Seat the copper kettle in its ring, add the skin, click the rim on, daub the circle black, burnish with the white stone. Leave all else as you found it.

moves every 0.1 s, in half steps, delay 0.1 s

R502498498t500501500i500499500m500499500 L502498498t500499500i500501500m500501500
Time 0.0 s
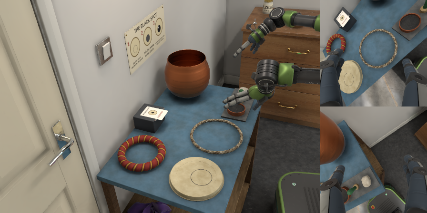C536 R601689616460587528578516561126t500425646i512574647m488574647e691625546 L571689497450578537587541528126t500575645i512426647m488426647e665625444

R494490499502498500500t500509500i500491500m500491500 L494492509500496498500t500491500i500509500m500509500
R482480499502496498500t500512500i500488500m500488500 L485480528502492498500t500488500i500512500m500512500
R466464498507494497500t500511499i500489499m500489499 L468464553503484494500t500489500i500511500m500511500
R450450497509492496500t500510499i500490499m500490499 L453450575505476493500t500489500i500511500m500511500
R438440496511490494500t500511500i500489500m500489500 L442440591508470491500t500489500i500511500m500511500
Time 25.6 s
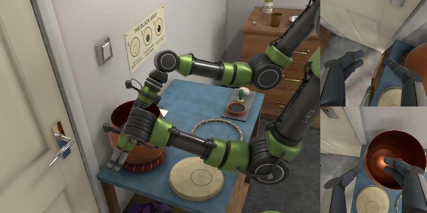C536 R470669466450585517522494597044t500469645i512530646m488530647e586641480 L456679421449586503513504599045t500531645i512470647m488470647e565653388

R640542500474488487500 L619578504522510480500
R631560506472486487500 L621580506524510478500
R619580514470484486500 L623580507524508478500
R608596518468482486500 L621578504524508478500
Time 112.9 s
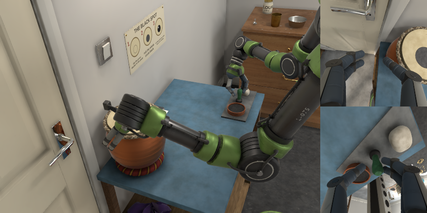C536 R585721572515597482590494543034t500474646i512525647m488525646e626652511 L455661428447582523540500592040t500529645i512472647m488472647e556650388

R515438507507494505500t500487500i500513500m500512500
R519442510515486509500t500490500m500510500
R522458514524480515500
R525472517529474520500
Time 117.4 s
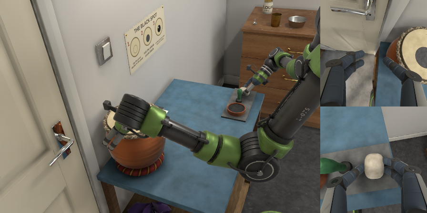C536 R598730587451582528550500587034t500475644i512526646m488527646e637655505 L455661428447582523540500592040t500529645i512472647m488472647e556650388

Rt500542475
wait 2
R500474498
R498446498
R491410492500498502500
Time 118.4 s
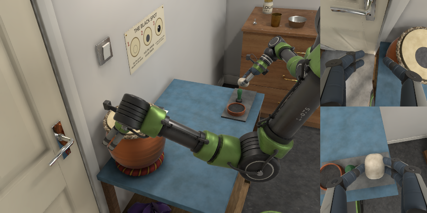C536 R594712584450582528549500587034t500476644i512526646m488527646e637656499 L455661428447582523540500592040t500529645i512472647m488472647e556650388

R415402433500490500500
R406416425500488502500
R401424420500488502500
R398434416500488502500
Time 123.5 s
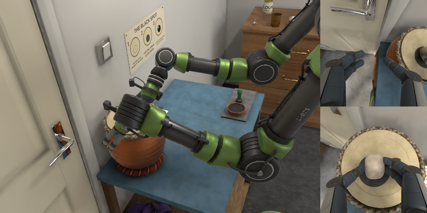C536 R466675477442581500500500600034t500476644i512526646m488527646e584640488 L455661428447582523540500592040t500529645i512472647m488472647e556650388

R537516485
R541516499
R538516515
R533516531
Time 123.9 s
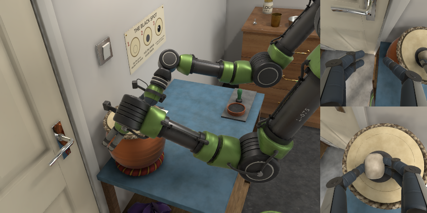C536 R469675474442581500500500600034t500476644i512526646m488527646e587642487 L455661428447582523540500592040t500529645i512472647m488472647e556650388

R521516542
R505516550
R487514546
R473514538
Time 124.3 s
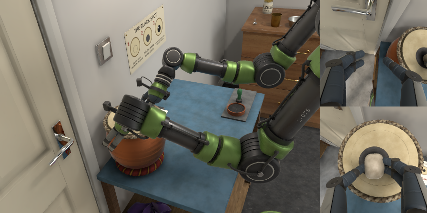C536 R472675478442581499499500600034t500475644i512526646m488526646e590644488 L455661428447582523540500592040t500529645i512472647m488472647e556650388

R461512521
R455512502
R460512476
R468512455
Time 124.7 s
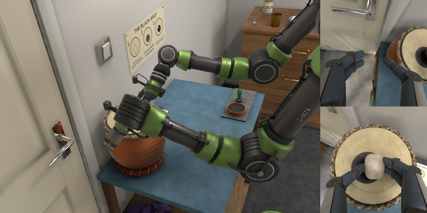C536 R467675483442582499500501600034t500475644i512526646m488527646e585640490 L455661428447582523540500592040t500529645i512472647m488472647e556650388

R485512440t500540479i500461480m500460480
R507514432
R531516434
R551516446
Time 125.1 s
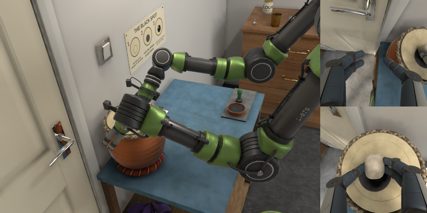C536 R463675476442581500500500600034t500476644i512526646m488527646e581638488 L455661429447582523540500592040t500529645i512472647m488472647e556650388

R567518468
R576518496
R574520530
R562520560
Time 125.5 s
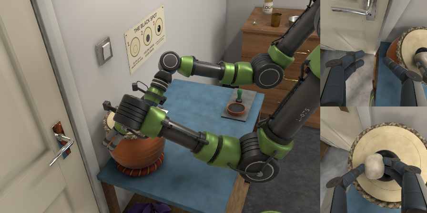C536 R470675470441581500500500600034t500475644i512526646m488526646e589643485 L455661428447582523540500592040t500529645i512472647m488472647e556650388

R537518586
R508518599
R470516594
R439516574
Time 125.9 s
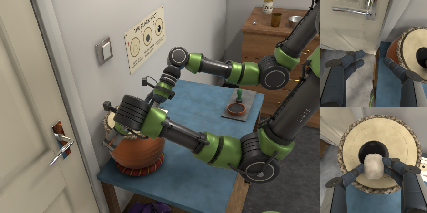C536 R477675480442581499499501600034t500474644i512525645m488525645e594646489 L455661428447582523540500592040t500529645i512472647m488472647e556650388

R418514536
R411512496
R421512453
R442512418
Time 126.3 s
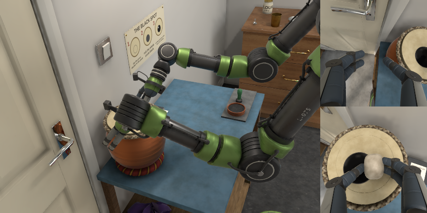C536 R467676488442582499500501600034t500474644i512525645m488526645e583639492 L455661428447582523540500592040t500529645i512472647m488472647e556650388

R475512396
R511514388
R549516401
R577518423
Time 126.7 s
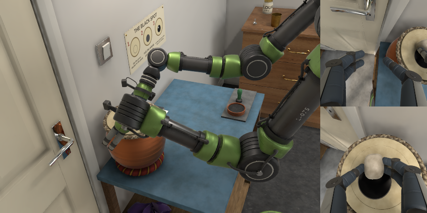C536 R459675476442581500500501600034t500475644i512525645m488526645e578635488 L455661429447582523540500592040t500529645i512472647m488472647e556650388

R596520463
R601520503
R591520546t500544473i500464484m500464484
R570520580
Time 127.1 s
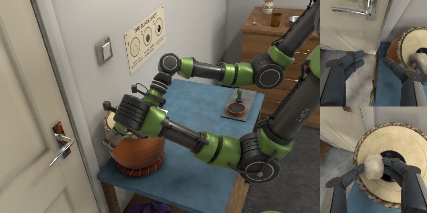C536 R470675467441581499500501600034t500474644i512525645m488526645e589643484 L455661428447582523540500592040t500529645i512472647m488472647e556650388

R538520603
R504518611
R465516599
R435514577
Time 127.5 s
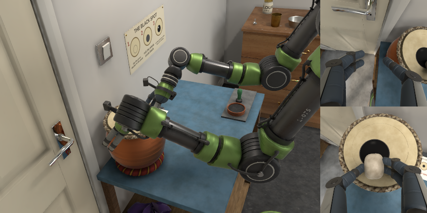C536 R478676479442581499499501600034t500475644i512525646m488526645e595646488 L455661428447582523540500592040t500529645i512472647m488472647e556650388

R415514539
R411508506
R435488490
R470468488t500542475i500463483m500462483
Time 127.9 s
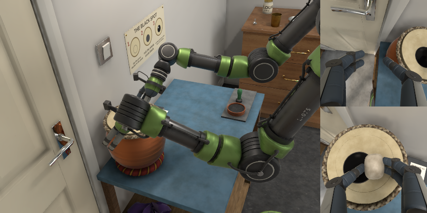C536 R467676488442582499500501600034t500475643i512526646m488526646e584639492 L455661428447582523540500592040t500529645i512472647m488472647e556650388

R520450500
R565438510
R602442519
R618452522
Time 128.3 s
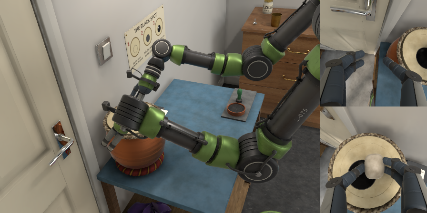C536 R465670487443582499500500600034t500475643i512526646m488527646e582639492 L454662428448582523540500592040t500529645i512472647m488472647e556650388

R608464522
R588474518
R555484512
R529492506
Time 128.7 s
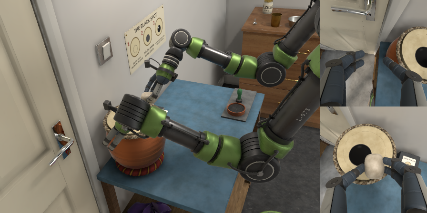C536 R482664490443582499500501600034t500475643i512526646m488527646e594646492 L455661428447582523540500592040t500529645i512472647m488472647e556650388

hold
hold
hold
R504498501
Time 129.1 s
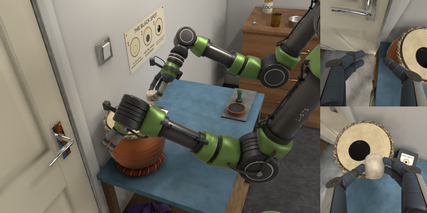C536 R485663491443582499500501600034t500475643i512526646m488527646e597647492 L455661428447582523540500592040t500529645i512472647m488472647e556650388

R500498500
R487506493
R472512489
R459518482
R451520479
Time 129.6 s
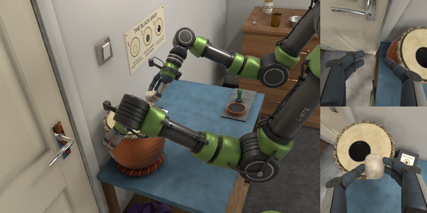C536 R484664490443582499500501600034t500475643i512526646m488527646e596647492 L455661428447582523540500592040t500529645i512472647m488472647e556650388

R448522476
R446522476
R447524478
R447524478
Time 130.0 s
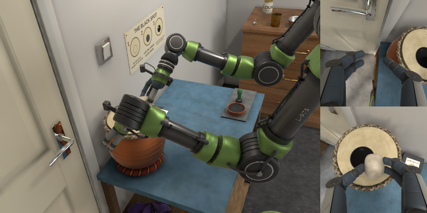C536 R475668487443582499500501600034t500475643i512526646m488527646e590644491 L455661428447582523540500592040t500529645i512472647m488472647e556650388

R447522478
R447522478
R455522479
R464524483
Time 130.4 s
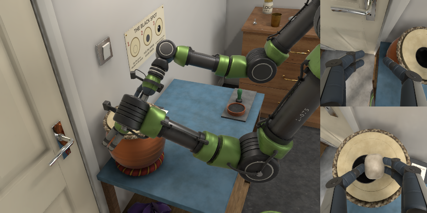C536 R466672484443582499500501600034t500475643i512526646m488527646e583639491 L455661428447582523540500592040t500529645i512472647m488472647e556650388

R480526488
R489524492
R495518481
R496516465
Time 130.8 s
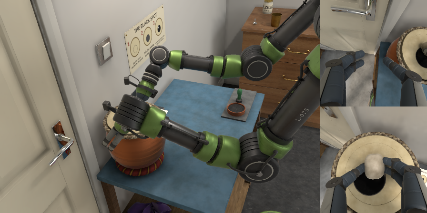C536 R461675481443582499500500600034t500475643i512526646m488527646e579636490 L455661428447582523540500592040t500529645i512472647m488472647e556650388

R495516448
R498516445
R506516471
R513516505t500541477i500461482m500461482
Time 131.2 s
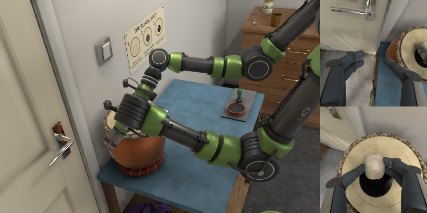C536 R460675476442581500500500600034t500476643i512526646m488527646e578636488 L455661428447582523540500592040t500529645i512472647m488472647e556650388

R520516532
R522516545
R513516527
R501516496
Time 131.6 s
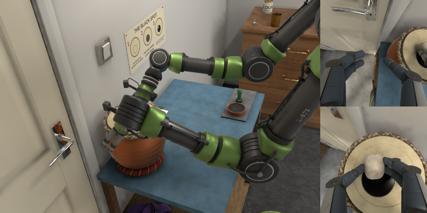C536 R461675477442581500499500600034t500476643i512526646m488527646e580637488 L455661428447582523540500592040t500529645i512472647m488472647e556650388

R492516468
R490516455
R492516476
R501516506
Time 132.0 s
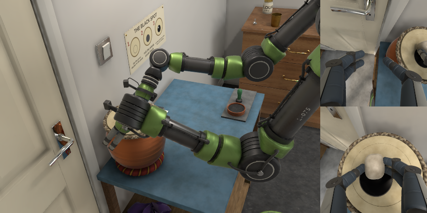C536 R460675476442581500500500600034t500476643i512526646m488527646e579636488 L455661429447582523540500592040t500529645i512472647m488472647e556650388

R508516534
R514512547t500542475i500463484m500462484
R514492545
R520468536
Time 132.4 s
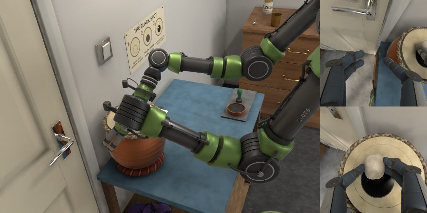C536 R460675477442581500499500600034t500476643i512526646m488527646e578636488 L455661427447582523540500592040t500529645i512472647m488472647e556650388

R545450533
R575438534
R606444540
R618452542
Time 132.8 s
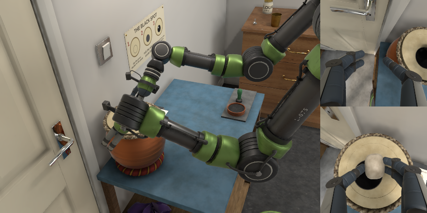C536 R465670484443582499500501600034t500476643i512527646m488527646e582639491 L454661429448582523540500592040t500529645i512472647m488472647e556650388

R610464541
R589474535
R557484523
R530492512
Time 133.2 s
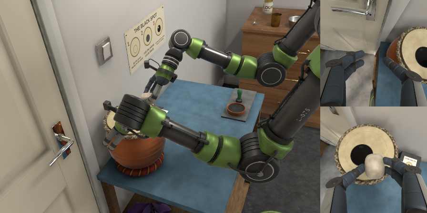C536 R482664489442582499500501600034t500476643i512527646m488527646e594646492 L455661428447582523540500592040t500529645i512472647m488472647e556650388

hold
hold
hold
hold
